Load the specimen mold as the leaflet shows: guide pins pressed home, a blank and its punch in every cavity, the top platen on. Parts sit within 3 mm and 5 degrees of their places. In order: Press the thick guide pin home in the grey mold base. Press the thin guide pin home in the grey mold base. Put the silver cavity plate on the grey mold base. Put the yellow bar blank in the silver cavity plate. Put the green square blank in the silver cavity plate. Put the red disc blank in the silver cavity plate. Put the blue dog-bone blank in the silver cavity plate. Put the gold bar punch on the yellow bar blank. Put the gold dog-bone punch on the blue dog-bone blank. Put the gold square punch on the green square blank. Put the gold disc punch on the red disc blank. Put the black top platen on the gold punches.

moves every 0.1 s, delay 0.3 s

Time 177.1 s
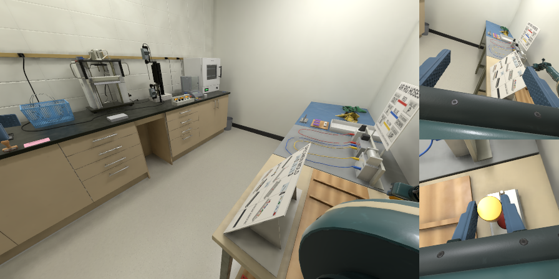C530 R688617346545569557578500438035e615574257 L424518296567508573574487434110e385584232

R499503500
hold
R500499500
hold
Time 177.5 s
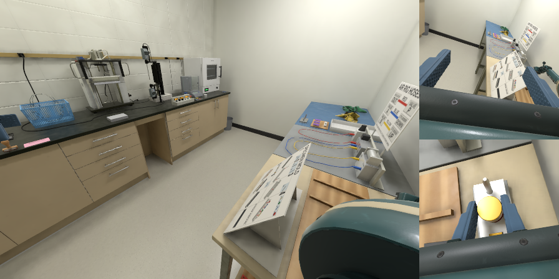C530 R690623341545569557578500438035e614577255 L424518296567508573574487434110e385584232

R500500500501500500500
R500501500502500499500
R501502500502500499500
R501502500
R500503500501500500500
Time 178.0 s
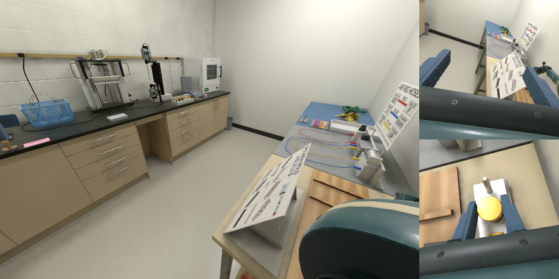C530 R690623341545568557578500438035e614577255 L424518296567508573574487434110e385584232

R500503500
R500504499
R500504499
R499505500
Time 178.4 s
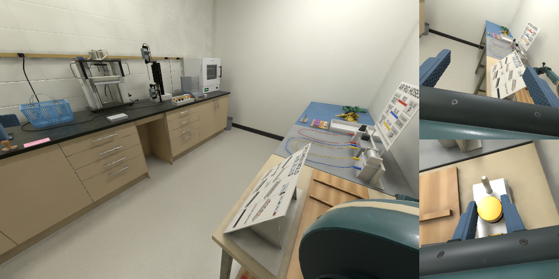C530 R690625342546567559578501438035e614578255 L424518296567508573574487434110e385584232

R499504500
hold
hold
R500501500500500500537
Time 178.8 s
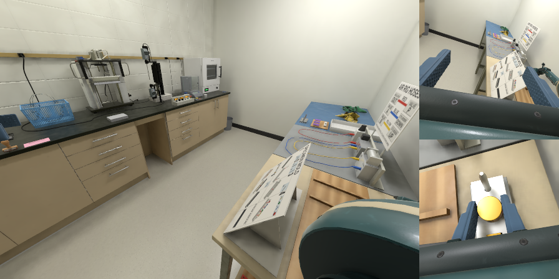C530 R690627341546567558578501438035e613579256 L424518296567508573574487434110e385584232

hold
hold
hold
hold
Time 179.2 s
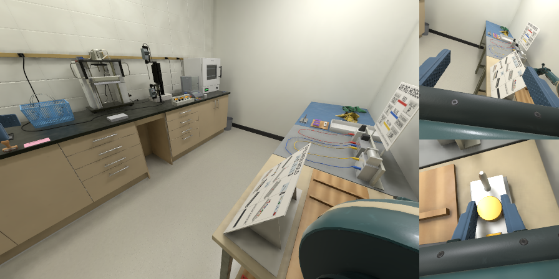C530 R690627341546567558578500438040e613579256 L424518296567508573574487434110e385584232

hold
hold
hold
R500499500
